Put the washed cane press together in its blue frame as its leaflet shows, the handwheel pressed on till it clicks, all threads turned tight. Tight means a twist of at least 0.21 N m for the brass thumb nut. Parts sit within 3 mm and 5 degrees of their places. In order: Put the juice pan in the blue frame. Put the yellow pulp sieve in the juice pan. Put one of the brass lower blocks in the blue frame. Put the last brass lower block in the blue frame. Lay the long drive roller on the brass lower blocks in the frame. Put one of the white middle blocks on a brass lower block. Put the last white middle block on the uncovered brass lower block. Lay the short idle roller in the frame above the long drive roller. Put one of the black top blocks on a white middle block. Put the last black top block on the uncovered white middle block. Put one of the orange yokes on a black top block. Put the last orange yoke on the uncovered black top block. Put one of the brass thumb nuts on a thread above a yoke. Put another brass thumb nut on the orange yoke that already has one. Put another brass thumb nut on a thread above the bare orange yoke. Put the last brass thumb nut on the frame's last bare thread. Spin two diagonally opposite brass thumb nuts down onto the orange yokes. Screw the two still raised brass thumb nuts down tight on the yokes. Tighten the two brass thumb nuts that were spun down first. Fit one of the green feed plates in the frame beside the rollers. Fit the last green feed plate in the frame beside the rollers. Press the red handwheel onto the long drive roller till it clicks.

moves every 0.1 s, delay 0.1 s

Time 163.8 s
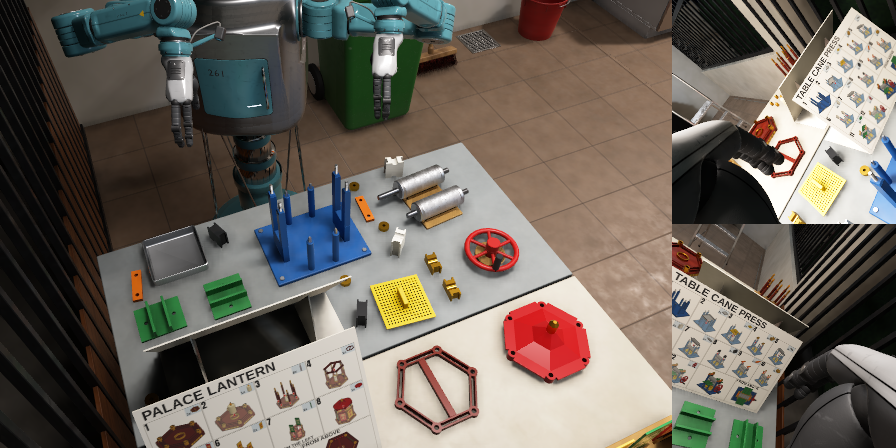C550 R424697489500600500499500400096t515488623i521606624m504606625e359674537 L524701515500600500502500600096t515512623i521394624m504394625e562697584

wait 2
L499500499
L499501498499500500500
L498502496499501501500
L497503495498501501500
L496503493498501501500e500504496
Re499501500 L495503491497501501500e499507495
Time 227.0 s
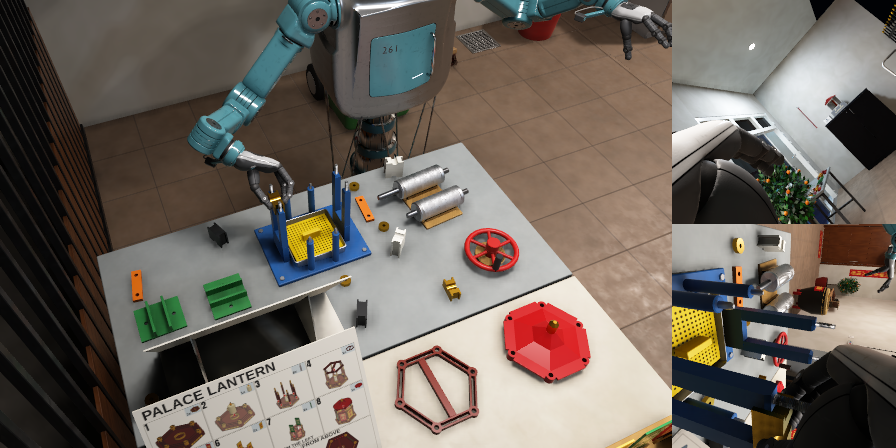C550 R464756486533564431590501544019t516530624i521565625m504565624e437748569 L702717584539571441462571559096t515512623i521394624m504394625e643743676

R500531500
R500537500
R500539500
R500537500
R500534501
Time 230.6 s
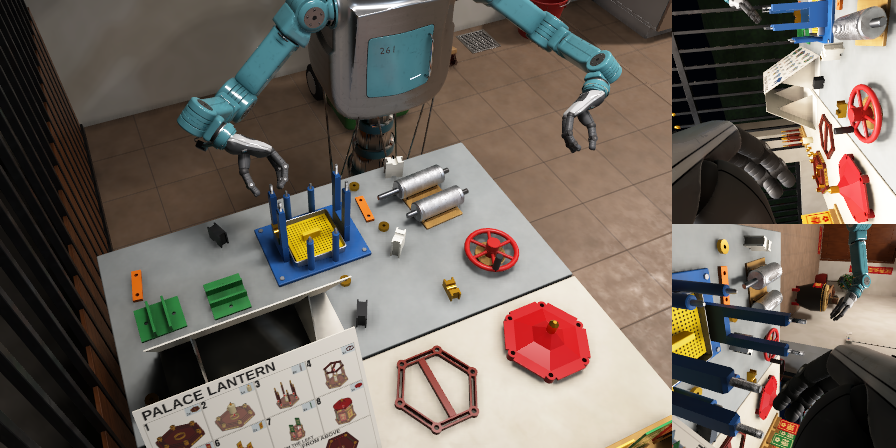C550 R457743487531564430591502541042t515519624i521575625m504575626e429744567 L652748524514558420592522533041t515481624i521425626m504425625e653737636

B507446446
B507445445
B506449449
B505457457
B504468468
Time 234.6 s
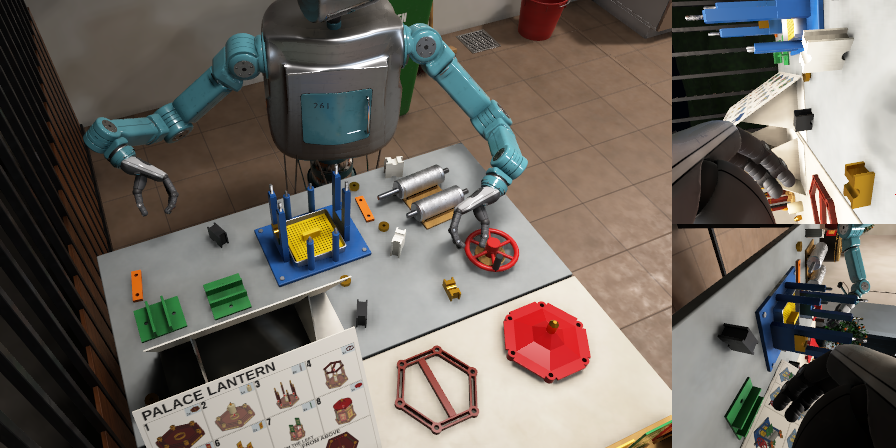C550 R387771494512564424599501517042t515519624i521575625m504575626e382773579 L581779471506561421597514518041t515481624i521425626m504425625e610772578

L480515468502490493500
L484514474502491494500
L490514483502494496500
L494513491501496497500
L498509497
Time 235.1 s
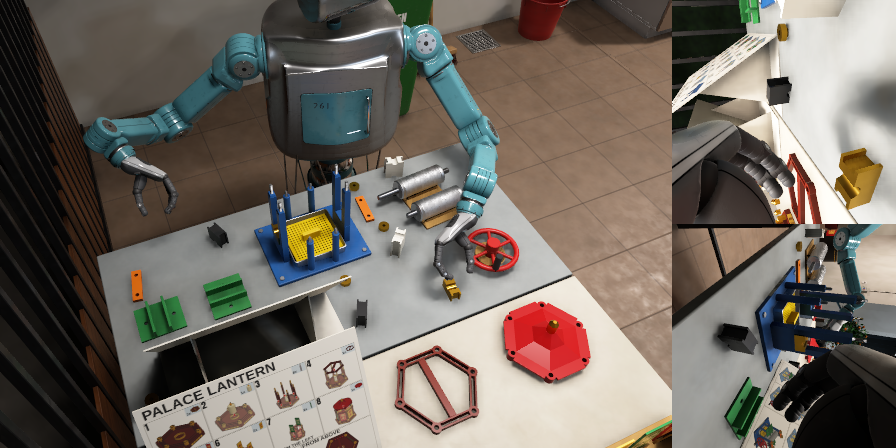C550 R387771494512564424599501517042t515519624i521575625m504575626e382772579 L573787456525563426594502534041t515481624i521425626m504425625e599774564

hold
L500501500
hold
L500502500
L500510500
L500519500
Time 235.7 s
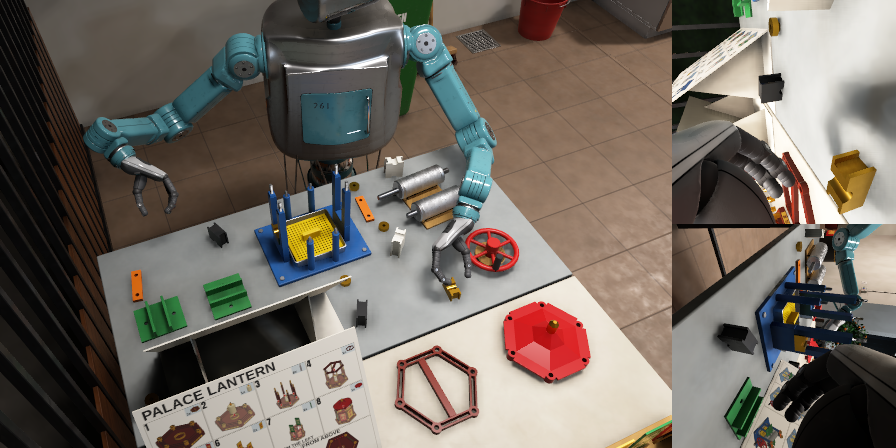C550 R387771494512564424599501517042t515519624i521575625m504575626e382772579 L572789455528562427594500535041t515481624i521425626m504425625e598775564

L500524500
L500525500
L500522500
L499517500t501497500i500504499m500502500e494506503
L499509500t500495500i500506499m500504500
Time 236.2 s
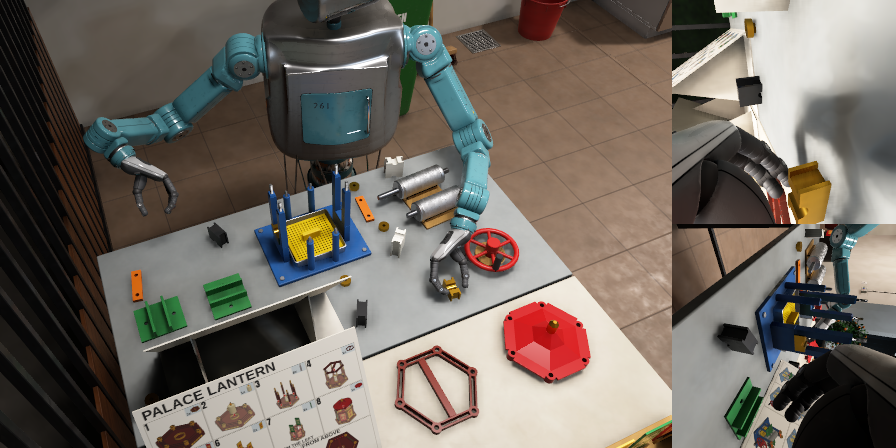C550 R387771494512564424599501517042t515519624i521575625m504575626e382773579 L572801455527563427594500535041t515481624i521425626m504425625e595778566

Lt500495500i500506500m500504500
Lt500496500m500504500
Lt500496500i500503500m500504500
Lt500496500i500505500m500504500
Lt500496500i500505500m500504500
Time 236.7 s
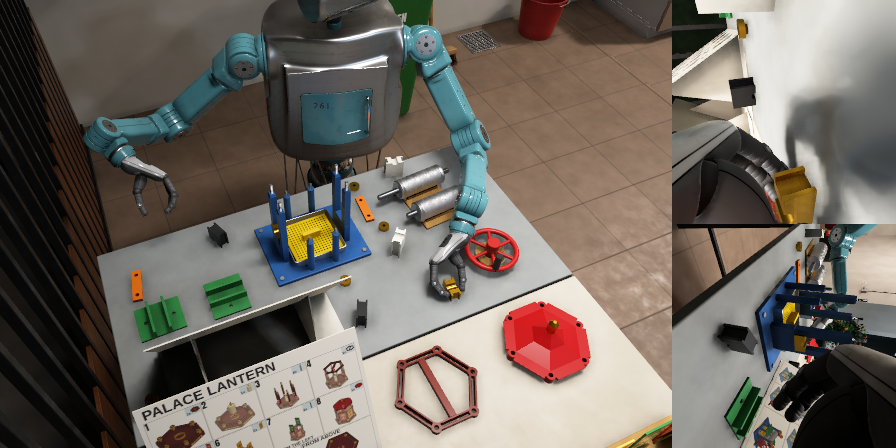C550 R387771494512564424599501517042t515519624i521575625m504575626e382773579 L572803455527562427594500535029t515476624i521431625m504430625e595779566

Lt500496500i500499500m500504500
Lt500496500i500498500m500504500
Lt500499500i500502500m500499500
Lt501490497i500510498m500503499
Lt502480493i499517495m500507497
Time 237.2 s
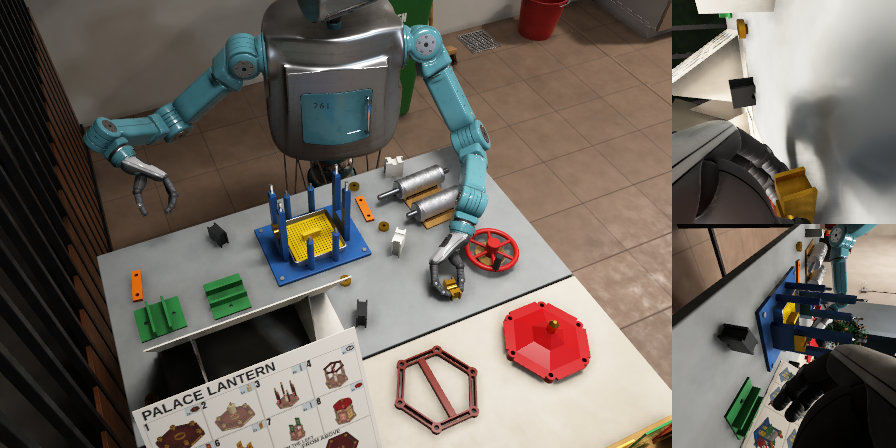C550 R387771494512564424599501517042t515519624i521575625m504575626e382773579 L572803455527562427594500535023t515472625i521434626m504433625e595779566

Lt503473489i499519493m500510496
Lt503474490
Lt503474490i499519493m500510496
hold
hold
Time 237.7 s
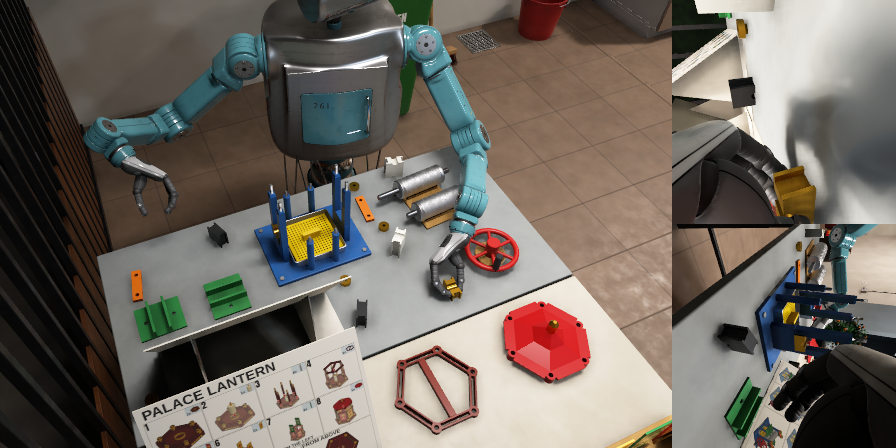C550 R387771494512564424599501517042t515519624i521575625m504575626e382773579 L572803455527563427594500535019t515470624i520436625m504435625e595779566

L500491500m501509497
L500480500
L498467501
L493457504
L485451510500499500500
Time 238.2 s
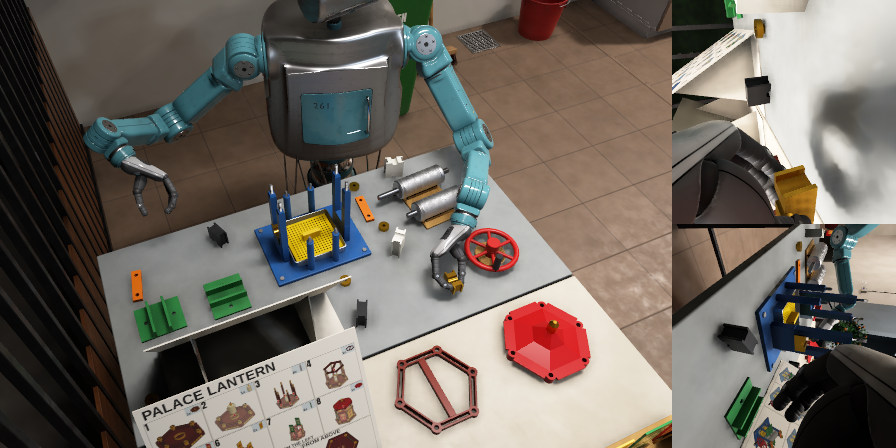C550 R387771494512564424599501517042t515519624i521575625m504575626e382773579 L571793456527563427594500535019t516470624i520436625m504435625e596777565

L477449516500498500500t501474490
L470451520500498500500e493498490
L466454523500498500500
L462458525500498500500
L460461527500498500500
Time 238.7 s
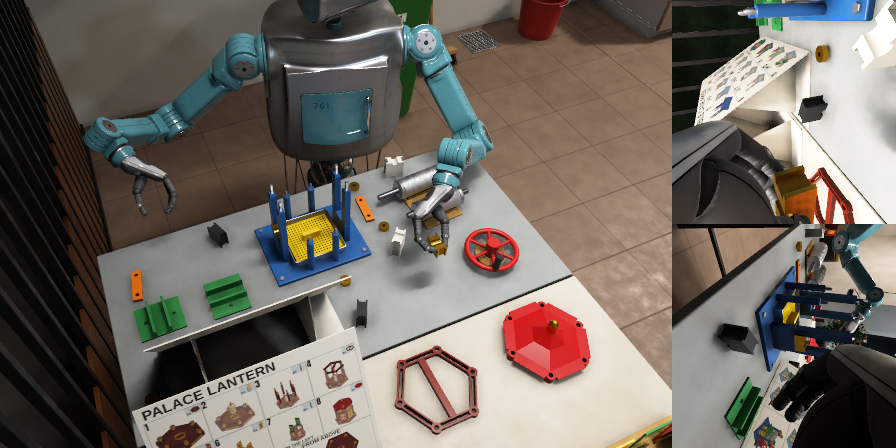C550 R387771494512564424599501517042t515519624i521575625m504575626e382773579 L555766467530562428592500539019t516470624i520436625m504435625e594774559

R500500500 L458463528501498500500
L456465529501498501500
L455468530500498501500
L454471531500498500500
L453472532e474475470
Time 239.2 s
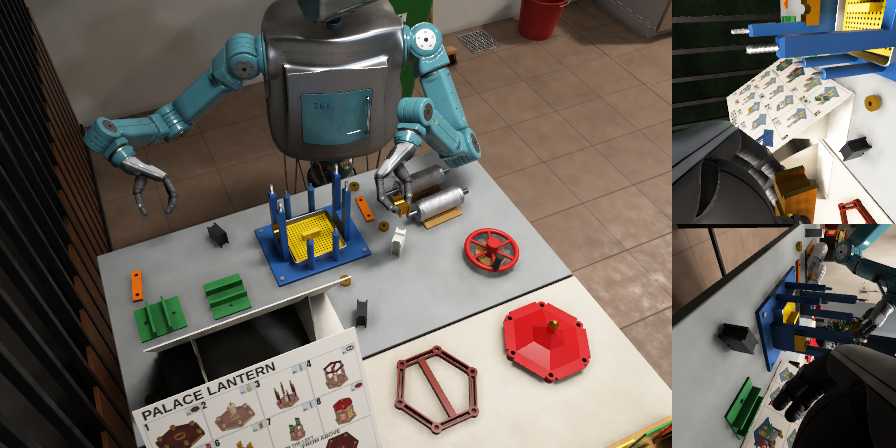C550 R387771494512564424599501517042t515519624i521575625m504575626e382773579 L535750481533563429591501542019t516470624i520436625m504435625e584771548

L452474532500498500500e483461467
L454479532t500474490e484455469
L456485530501498500500e480456473
L461492527e479462479
L468500522501499500500e482470486
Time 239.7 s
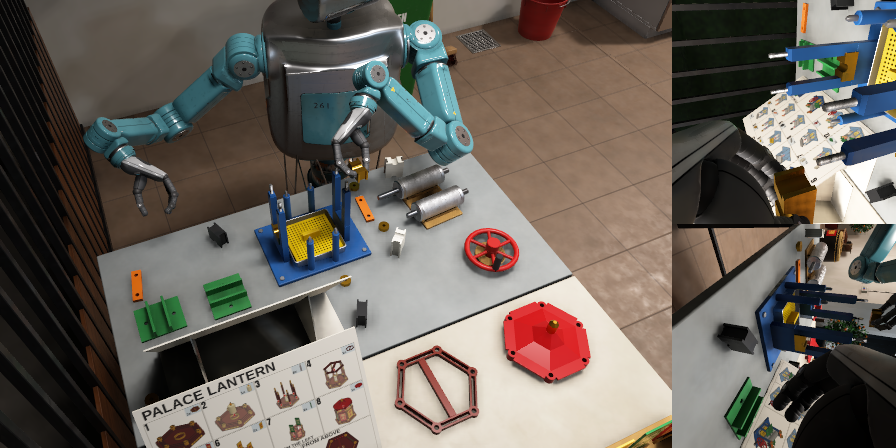C550 R387771494512564424599501516042t515519624i521575625m504575626e382772579 L509738499536562430589500546019t515470624i520436625m504435625e570748531

L479508514e492482493
L490513507500500501500e502491498
L497510503500500501500e505497499
hold
hold
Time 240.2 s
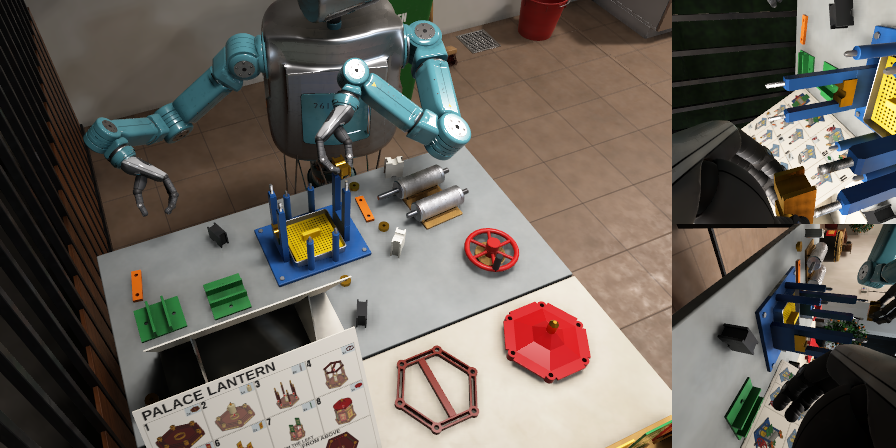C550 R387771494512564424599501517042t515519624i521575625m504575626e382773579 L503743503536562431589500546019t515470624i520436625m504435625e569742529

hold
L500503500501503500500e506500501
L500507500502505500500e511499502
L500510500e511498502
L500511500e508498501
L500511500e507499501
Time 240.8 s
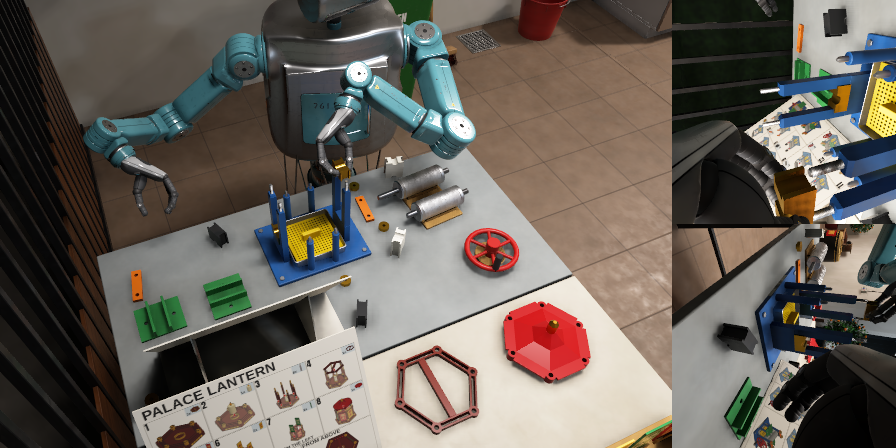C550 R387771494512564424599501517042t515519624i521575625m504575626e382773579 L503746503533564430591500542019t515470624i520436625m504435625e573742529

L500511500e506498501
L500511500e506498501
L500512501e505499501
L500512500e504502502
L500512500
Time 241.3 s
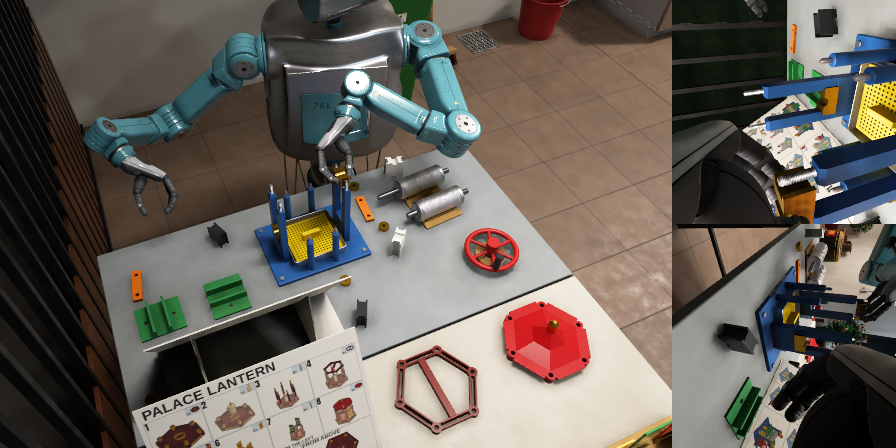C550 R387771494512564424599501517042t515519624i521575625m504575626e382773579 L503752503533564430591500542019t515470624i520436625m504435625e575742530

L500512501
L500514501
L500522500
L500530500
L500537500
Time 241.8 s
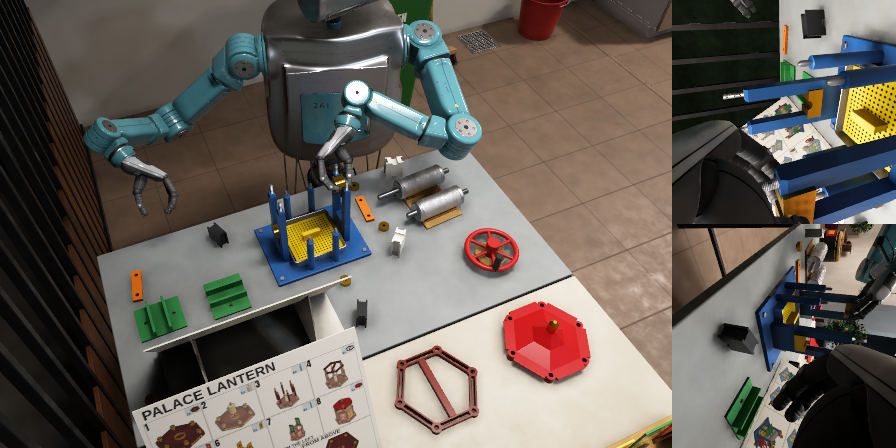C550 R387771494512564424599501517042t515519624i521575625m504575626e382772579 L503760503533564430591500542019t514470624i520436625m504435625e577746532

L500539500
L500538500
L500533500
L500525500
L500518501
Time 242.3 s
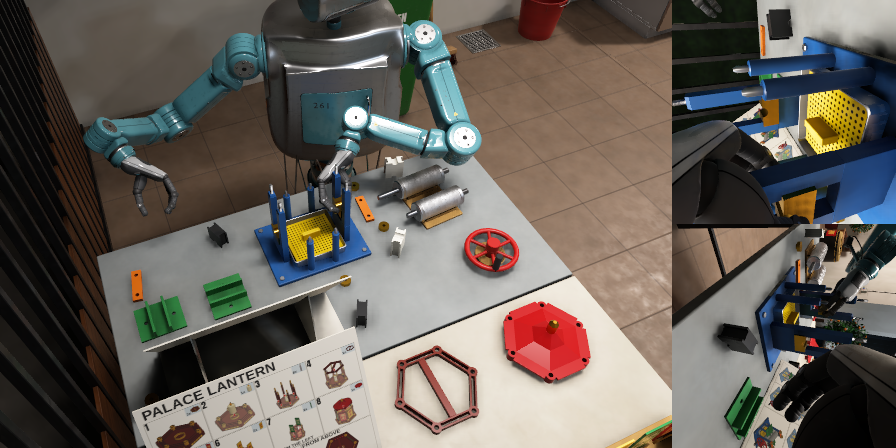C550 R387771494512564424599501517042t515519624i521575625m504575626e382772579 L503780503533564430591500542019t514470624i520436625m504435625e580757537

L500509501
L500502500
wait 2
L500501500t500487496i501510497m500505498
L500501500500500499500t501500500i500501500m500501500
Lt500501500i500499500m500499500
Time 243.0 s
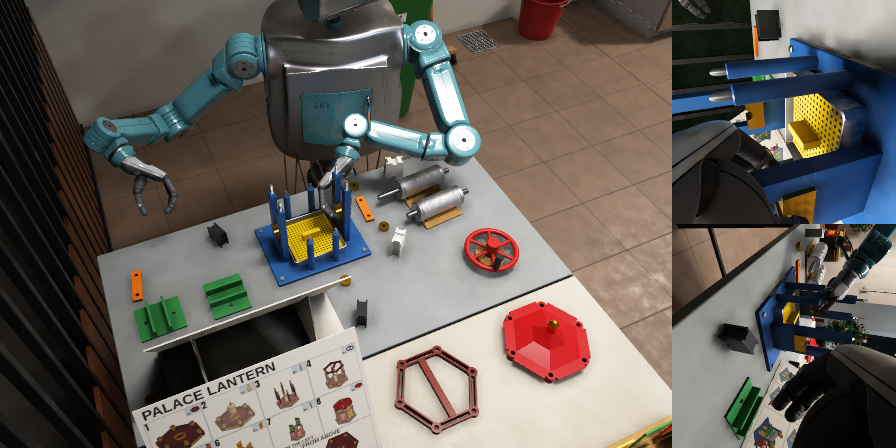C550 R387771494512564424599501517042t515519624i521575625m504575626e382772579 L503784503533564430591500542019t514470624i520436625m504435625e581759539

Lt500501500i499498500m500498500
Lt500501500i500498500m500497500
Lt500502500i500497500m500497500
Lt500508500i500493500m500493500
Lt501507500i501494500m500495500
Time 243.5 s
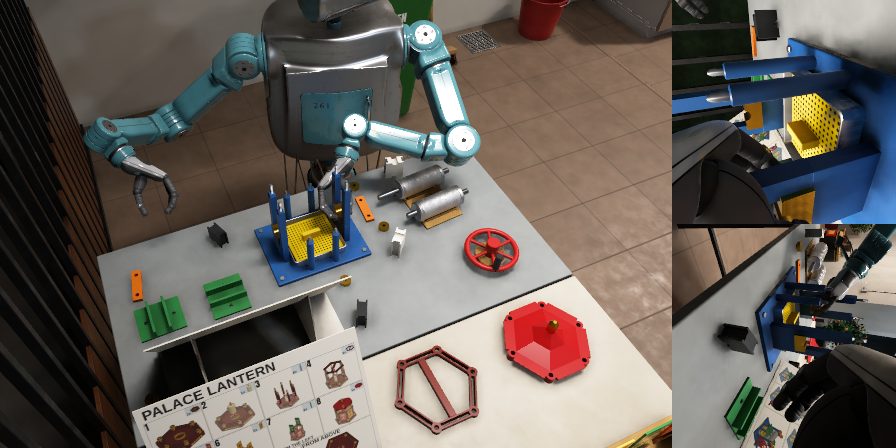C550 R387771494512564424599501517042t515519624i521575625m504575626e382772579 L503785503533563430591499542026t514473624i520432625m504431625e580759539

hold
hold
L500494500
L500484500
L500471500t500505500i500495500m500495500
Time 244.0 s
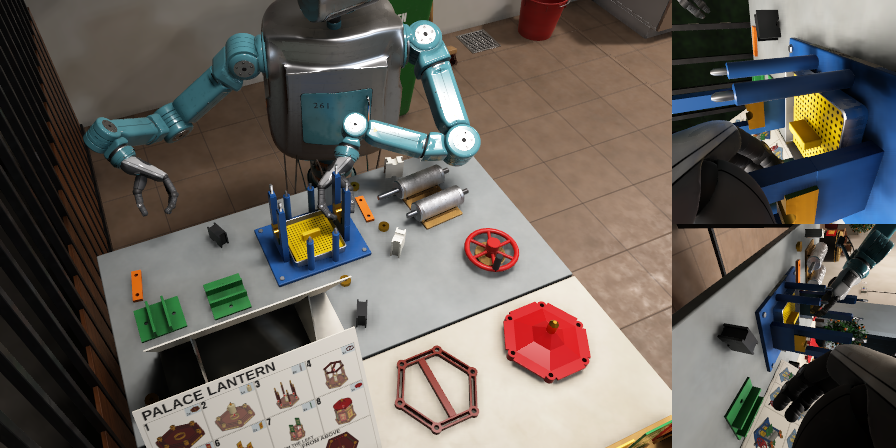C550 R387771494512564424599501517042t515519624i521575625m504575626e382772579 L503781503533563430591499542037t515479624i521427625m504427625e580758538

L500460500t500511500i500489500m500489500
L500451499t500516500i500484500m500484500
L500444500t500514500i500487500m500487500
L500440500501500500500e491459483
L500441500501501500500e497442483
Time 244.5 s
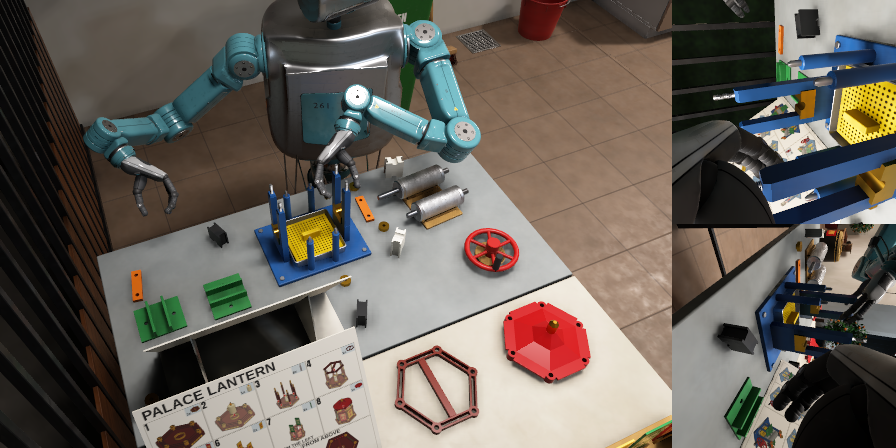C550 R387771494512564424599501517042t515519624i521575625m504575626e382772579 L503758503533564430591499542069t515495624i521411626m504411625e577749533

L503447500505504500500e506443490
L509455500512508499500e515460499
L522466506518513500500e527481507
L537479515522518501500
L547495522523521503500
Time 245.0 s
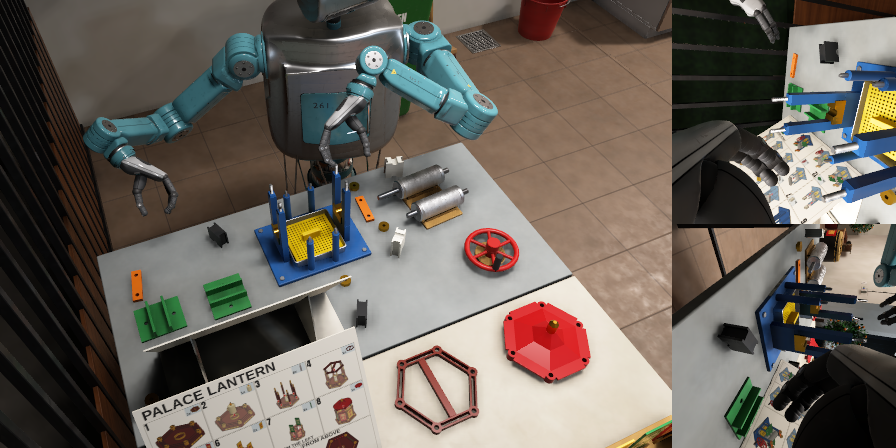C550 R387771494512564424599501517042t515519624i521575625m504575626e382772579 L509735505523576440596492527073t515497624i521410626m504409625e582726530

L550509526522522504500
L549521529520523504500
L547529529517524505500
L545535528514526505500
L542539528510527505500
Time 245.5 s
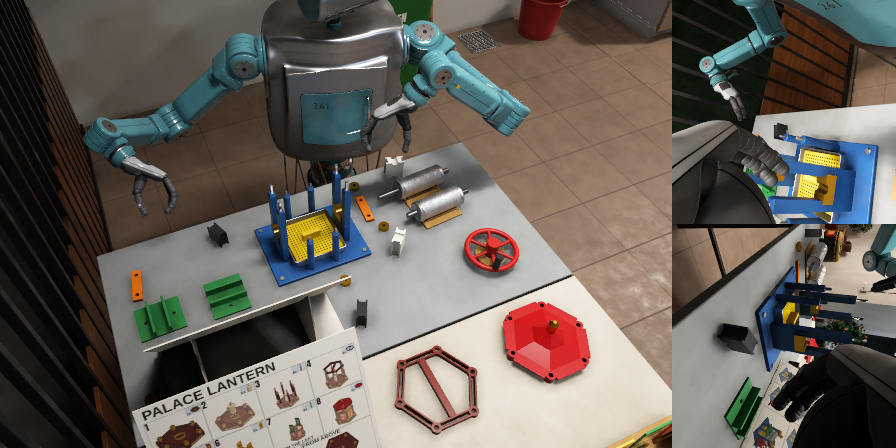C550 R387771494512564424599501517042t515519624i521575625m504575626e382773579 L533743520496594465598498482073t515497624i521410626m504409625e608739547

L539543528507529504500
L536546529504530503500
L532547528501530502500
L529547526498530501500
L525544523497528499500
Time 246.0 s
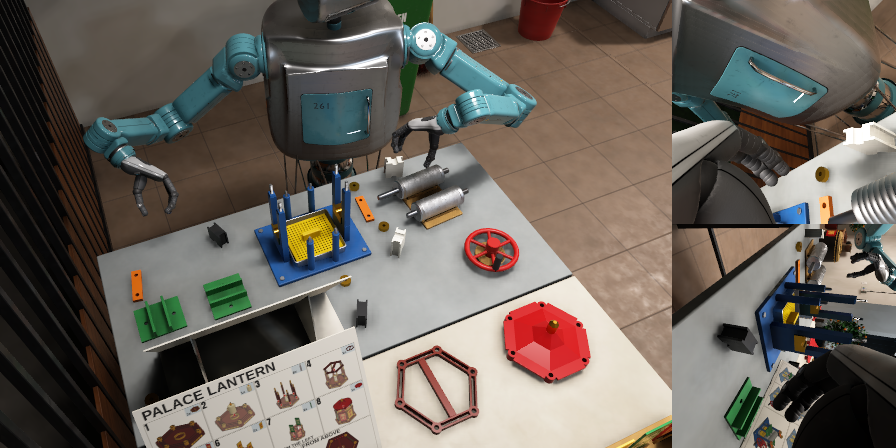C550 R387771494512564424599501517042t515519624i521575625m504575626e382773579 L551765535474594480575506435073t515497624i521410626m504409625e621752571

L519539520497524498500
L513532516497519497500
L509524511497513498500
L505515506499507498500
L502507502
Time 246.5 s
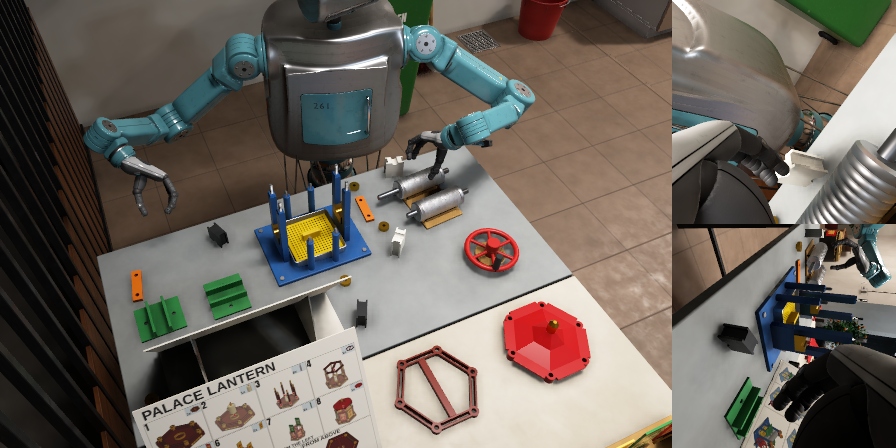C550 R387771494512564424599501517042t515519624i521575625m504575626e382773579 L559782544470594484548501412073t515497624i521410626m504409625e623756581

L500502500
L500500500500500500500
L500500500
hold
L499506499
L499514498
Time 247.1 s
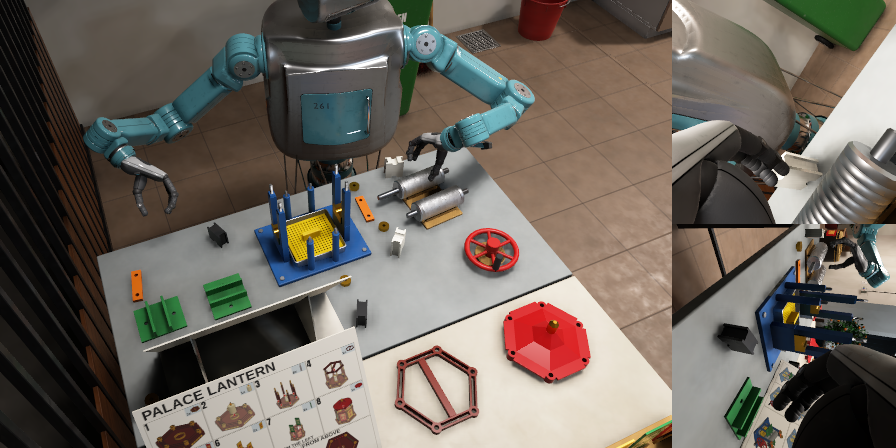C550 R387771494512564424599501517042t515519624i521575625m504575626e382773579 L559783544470594484547500412073t515497624i521410626m504409625e623756581

L499521498
L500525499
L500524500
L500519500
L500512500t500493500i500504500m500505500
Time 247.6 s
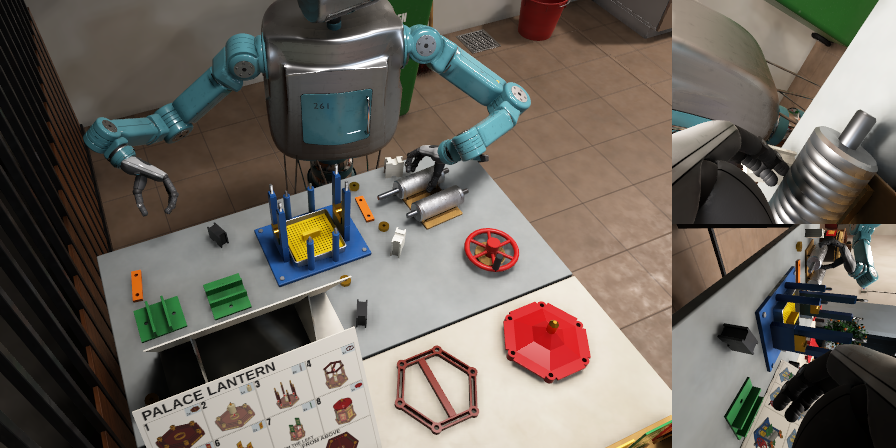C550 R387771494512564424599501517042t515519624i521575625m504575626e382773579 L559795544470594485547501412073t515497624i521410626m504409625e621760583

L500506500
Li500504500m500505500
Lt500495500i500504500m500505500
Lt500495500i500504500m500505500
Lt500495500i500504500m500505500
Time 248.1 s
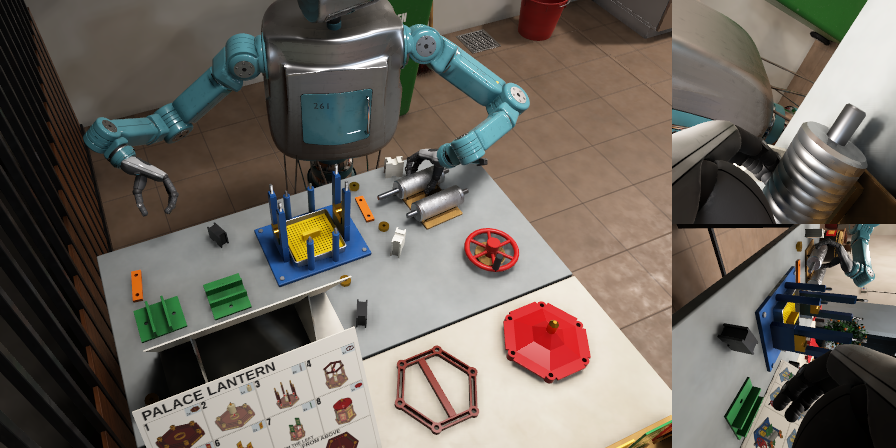C550 R387771494512564424599501517042t515519624i521575625m504575626e382773579 L559797543470594485547500412059t515490624i521415626m504416625e621761584

Lt500496500i500504500m500505500
Lt500496500i500505500m501500500
Lt500501500i500505500m500499500
Lt500494499m500503499
Lt502476496i500515498m500511498
Lt504459488i500526494m500516496
Lt504455485i499530492m500517496
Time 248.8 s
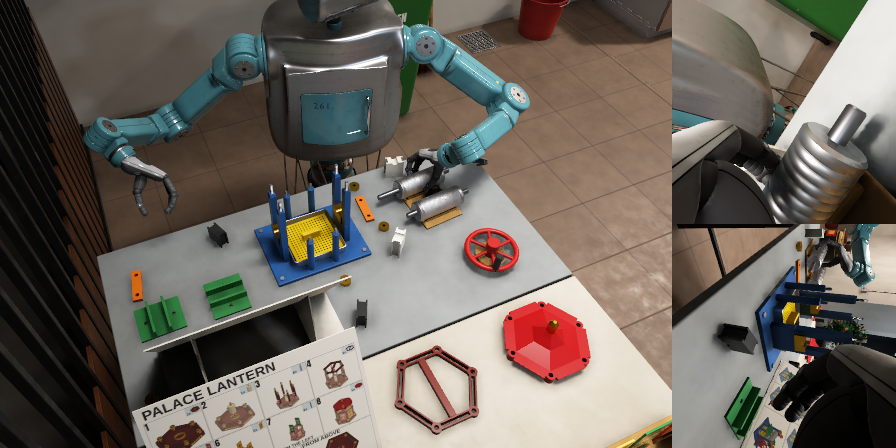C550 R387771494512564424599501517042t515519624i521575625m504575626e382773579 L559797543470594485547500412048t515483624i521421625m504419625e621761584

Lt504455483i499531491m501519495
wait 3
L500490500
L499479501
L494467507499500500500
L487457514498500500500
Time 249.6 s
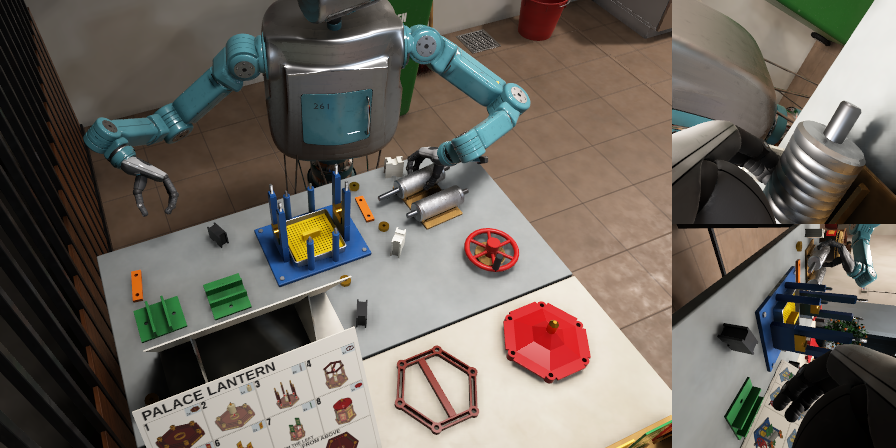C550 R387771494512564424599501517042t515519624i521575625m504575626e382773579 L559794544470594485547501412048t516483624i521421625m505420625e621760583

L478454514498500500500
L471456509498500499500
L466458502
L465458497498500500500
L464459493498500500500
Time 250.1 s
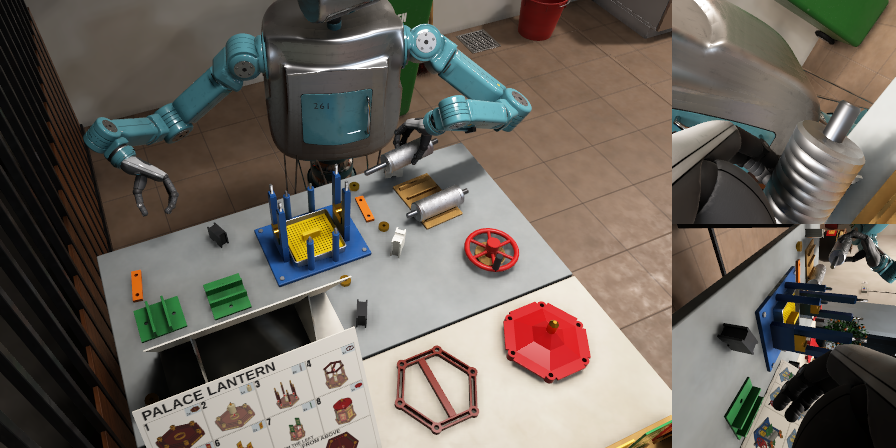C550 R387771494512564424599501517042t515519624i521575625m504575626e382773579 L547773548472594481547497412048t517483624i521421625m505420625e618758571

L463461490498501500500e471482449
L463463486498500500500e472473454
L463463484498500500500e469471457
L463464483498500500500e465473461
L463466481498500500500e463473466
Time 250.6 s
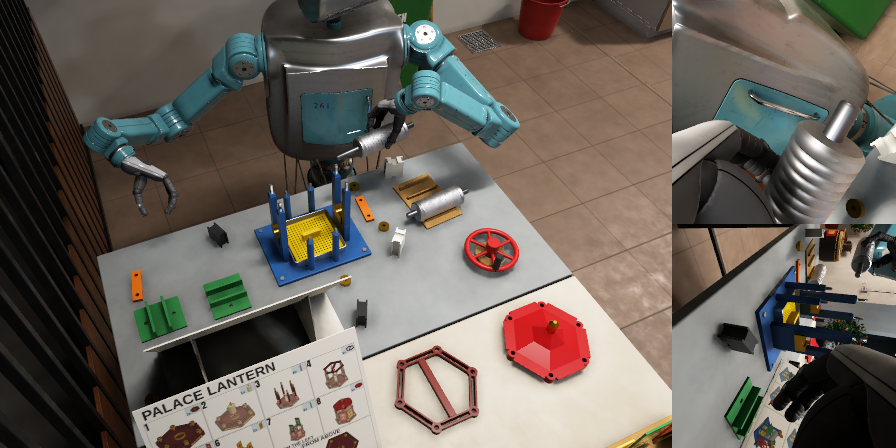C550 R387771494512564424599501516042t515519624i521575625m504575626e382772579 L527753542474594478547492412048t517483624i521421625m505420625e602747545

L463467479498500500500e462472471
L463468477497500499500e462472475
L463471475e463470480
L463473473497500500500e471462486
L463477471497500500500t501455483m500518496e477454491
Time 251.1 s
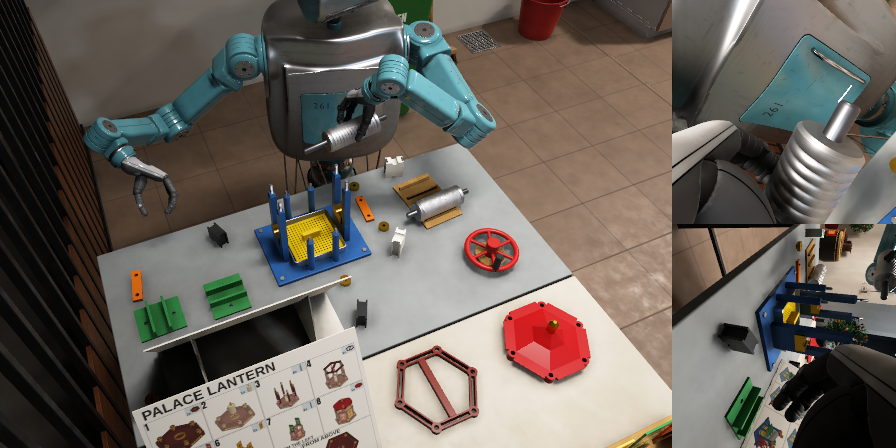C550 R387771494512564424599501516042t515519624i521575625m504575626e382773579 L508738530476594475546489412048t517483624i521421625m505420625e581733530

L464480468497500500500e477454495
L465488464497500500500e469467496
L468496461497500500500e465481497
L474509460497500500500e468494498
L482520462497500500500e476498499
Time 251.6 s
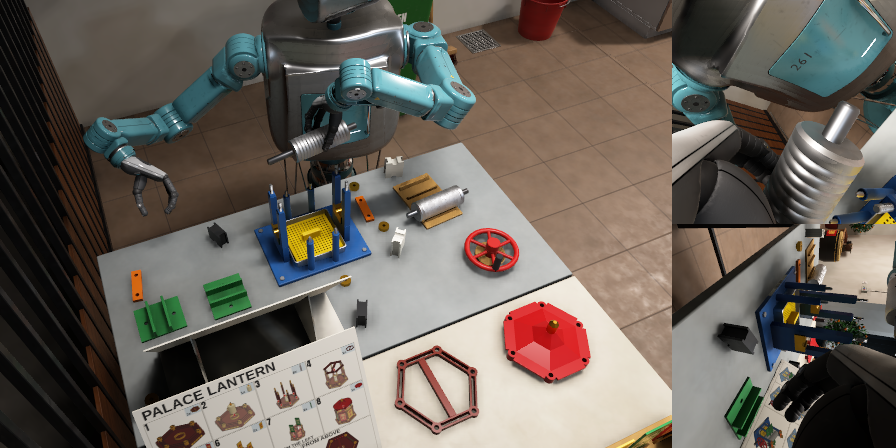C550 R387771494512564424599501516042t515519624i521575625m504575626e382773579 L488732512477593472546485412048t515483624i521421625m504419626e564714526

L491528468497500500500e489501500
L498529476497500500500e498503500
L502525484e503503500
L504519491e506503500
L503509497e505503500
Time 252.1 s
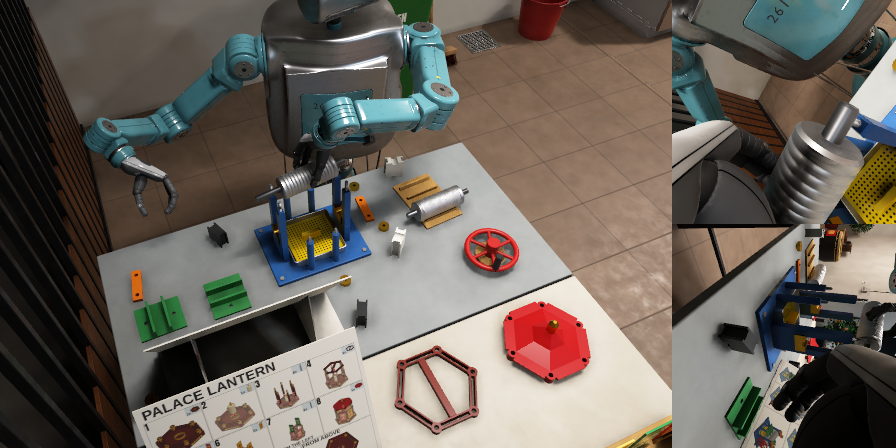C550 R387771494512564424599501517042t515519624i521575625m504575626e382773579 L483746497478593469545481413048t515483624i521421625m504419626e557715526

L502501500499500500500e502502500
Le502499501
hold
L500495501
L500487501
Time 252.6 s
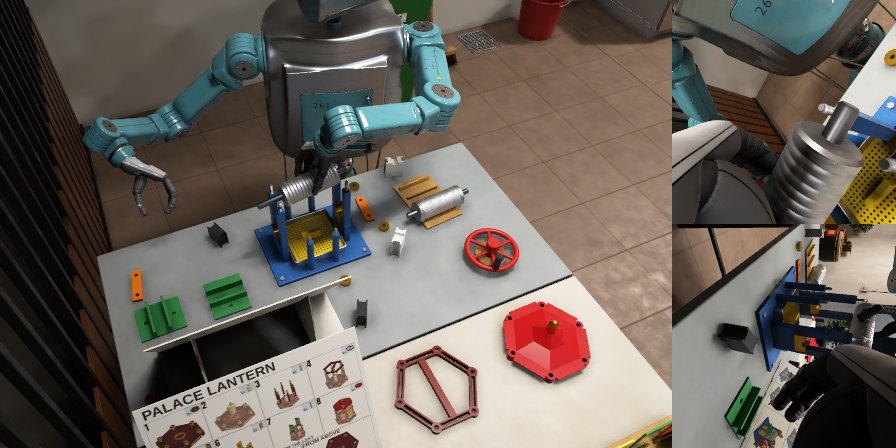C550 R387771494512564424599501517042t515519624i521575625m504575626e382772579 L484749495478592468545480413048t515483624i521421625m504419626e558716526

L500478503
L500473514501500501500
L501474527502499502500e512490501
L509480537503500503500e527496502
L520488541503500503500e537503503
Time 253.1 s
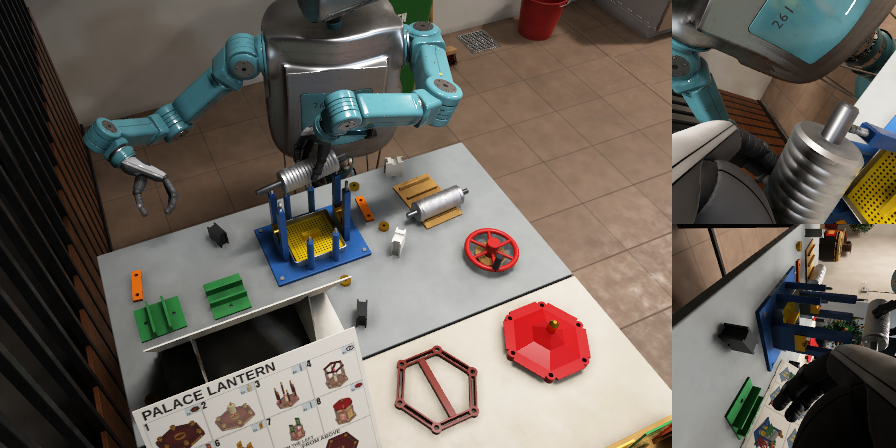C550 R387771494512564424599501517042t515519624i521575625m504575626e382773579 L484739503477592469546483413048t515483624i521421625m504419626e563712526

L529497541504500503500e543511505
L533503539504500504500e545513508
L535507536505500504500e545515511
L537510533505500503500e546517515
L539513531505500503500e544519518
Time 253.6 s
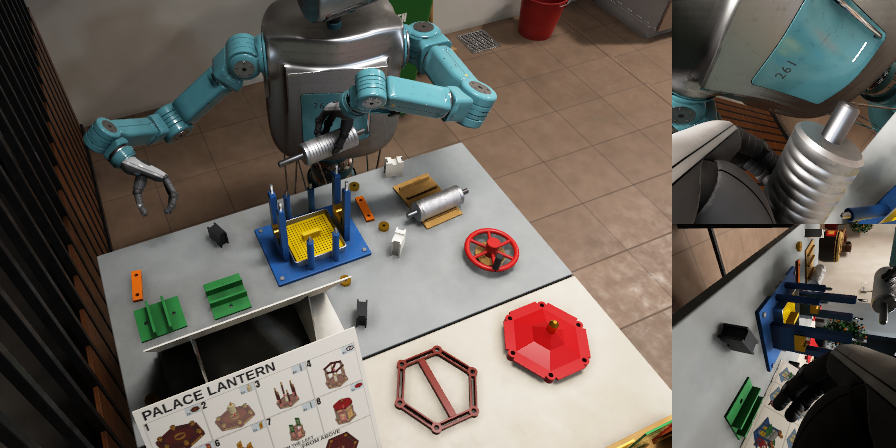C550 R387771494512564424599501517042t515519624i521575625m504575626e382773579 L499741523471592475547491412048t515483624i521421625m504419626e587720531

L539514528504500503500e544520522
L540516526504500503500e542520526
L540518525504500503500e542520531
L540520523505500503500e541519536
L540522521505500503500e538517539
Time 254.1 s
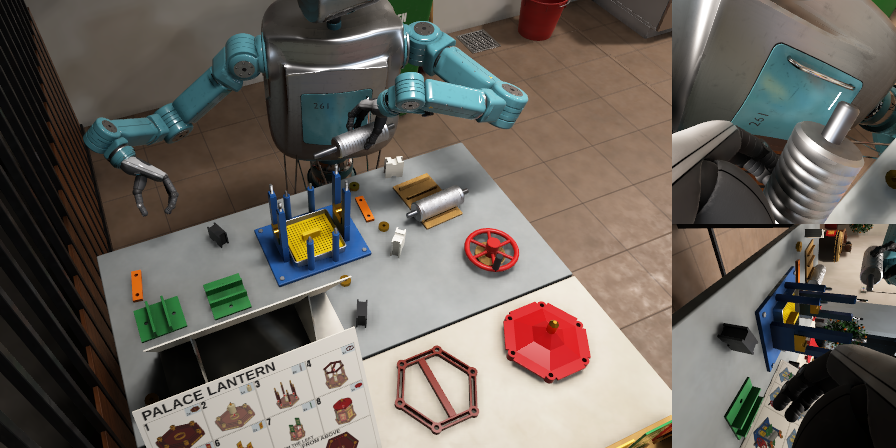C550 R387771494512564424599501517042t515519624i521575625m504575626e382773579 L518750536466592480548498412048t515483624i521421625m504419626e605728542

L540523519504500503500e536515543
L540525517504500502500e532512545
L539526514504500502500e527508546
L538528511504500503500e522506545
L537530506504500503500e518502540
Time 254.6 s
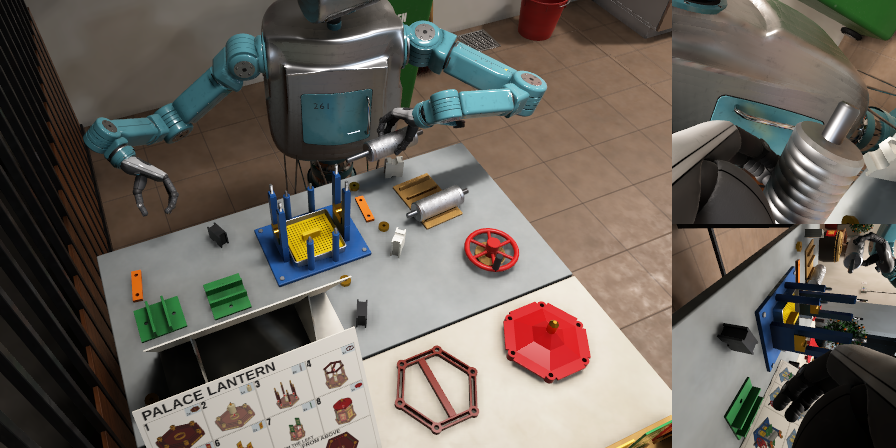C550 R387771494512564424599501517042t515519624i521575625m504575626e382773579 L539764546461591487548507412048t515483624i521421625m504419626e623736566

L536533502504500502500e513501533
L533535496503500502500e507503523
L528535492503500502500e502506512
L519533489503500502500e498509501
L512529489502500501500
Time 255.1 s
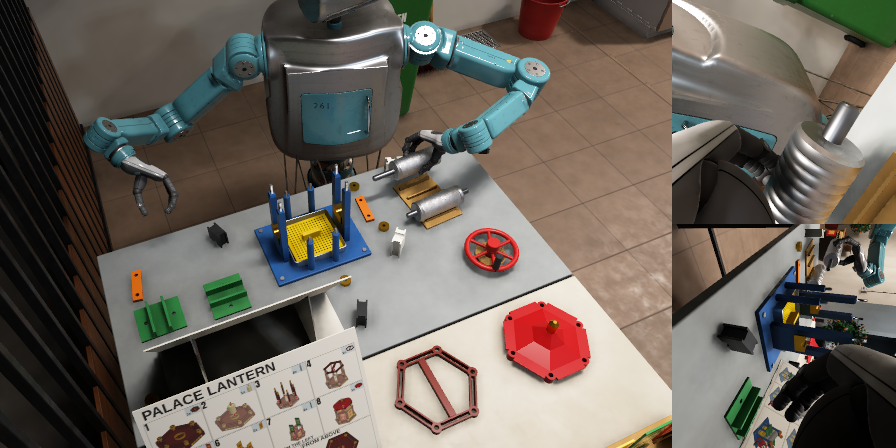C550 R387771494512564424599501517042t515519624i521575625m504575626e382772579 L556783546456590493547516413048t515483624i521421625m504419626e629739581

L505523493
L501516498
L500507501
hold
hold
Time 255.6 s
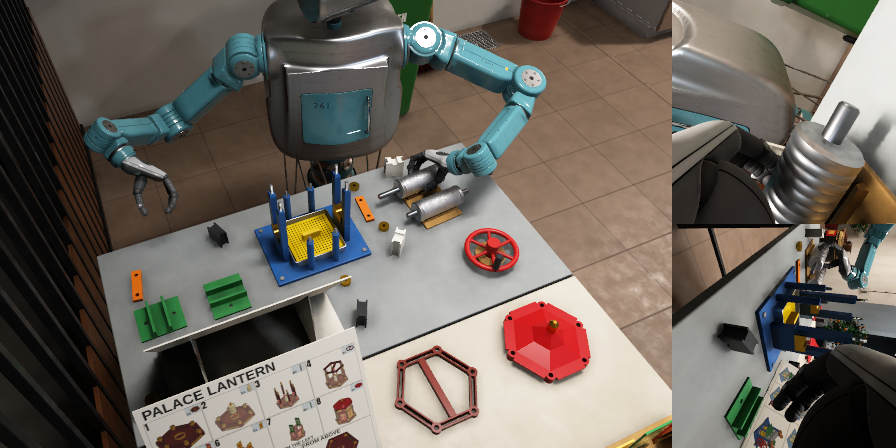C550 R387771494512564424599501517042t515519624i521575625m504575626e382772579 L559796543455589494547518414048t515483624i521421625m504419626e627743580

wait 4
L500496500
hold
hold
hold
L501498500
L501499500
L501500501
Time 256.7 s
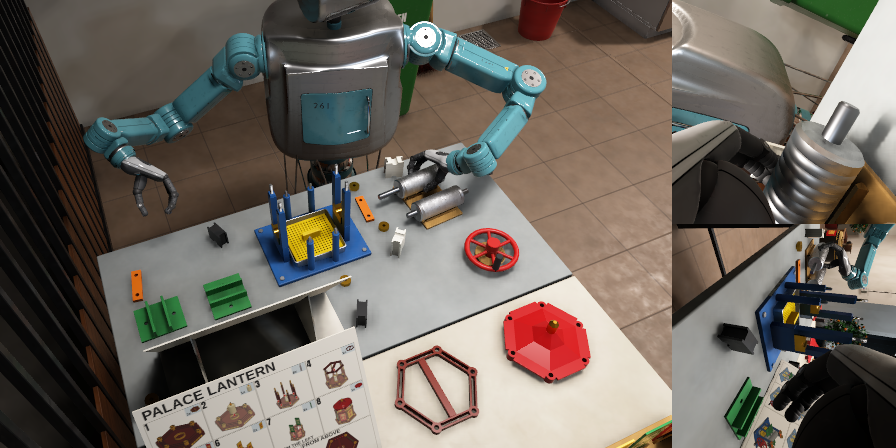C550 R387771494512564424599501517042t515519624i521575625m504575626e382772579 L559796543455589494547518414048t515483624i521421625m504420626e627743580

L500501501
L500501500
L500501500
L500497500
L501496500
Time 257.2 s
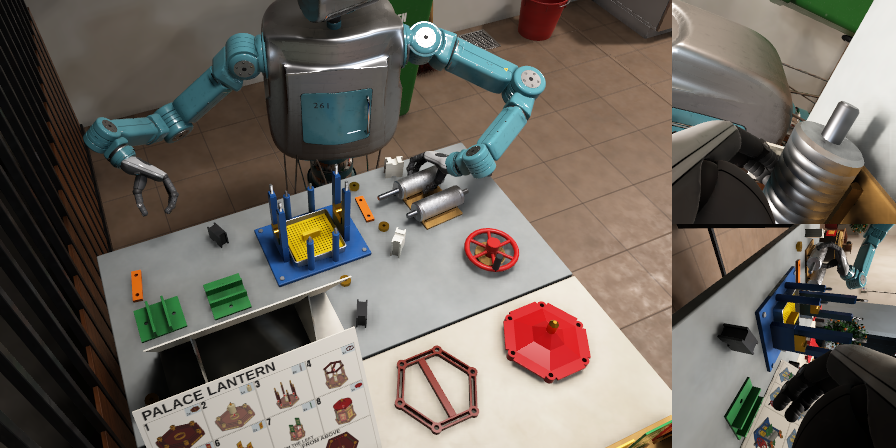C550 R387771494512564424599501517042t515519624i521575625m504575626e382772579 L559797543455589494547518414048t515483624i521421625m504419626e627744580

hold
L501497500
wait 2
Lt503456484i499530492m500517495
L500500500t501478496i499515498m500509499
Lt500501500i500499500m500500501
Lm500499500
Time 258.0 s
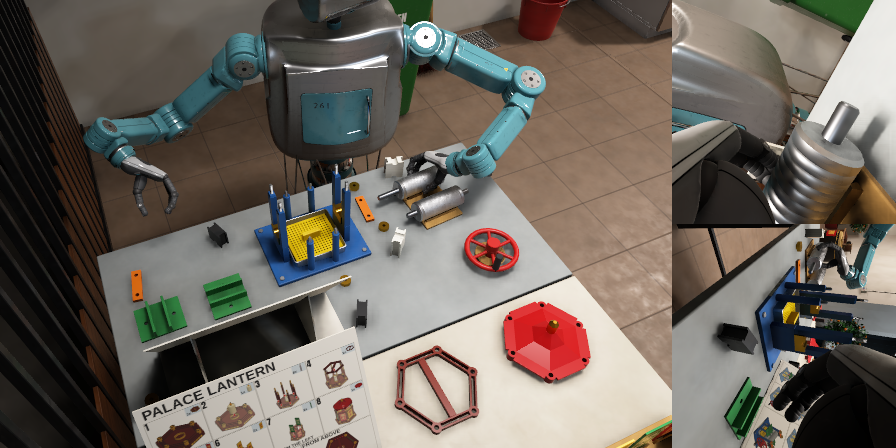C550 R387771494512564424599501517042t515519624i521575625m504575626e382772579 L559797543455589494547518414049t515484624i521420626m504419626e627744580

Lt500501500i500498500m500499500
Lt500501500i500499500m500498499
L501500500t500503500i500498500m500497500
Lt500511499i500492500m500491499
Li500487499m500490499
Lt500507500i500491500m500494500
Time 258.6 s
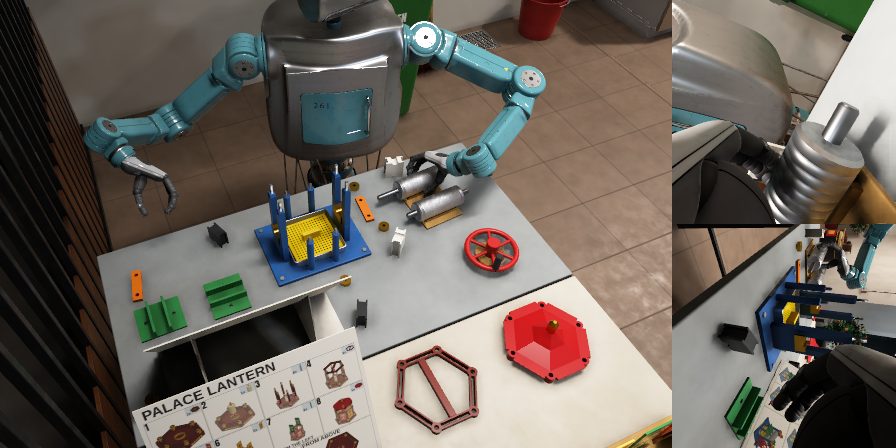C550 R387771494512564424599501517042t515519624i521575625m504575626e382772579 L559797543455589494547518414059t515489624i521415626m504414626e627744580

Li500498500m500500499
L500495500i500504500m500504500
L500488500t500501500i500503500m500501500
L500480500499500498500
L499474501496500495500m500499500
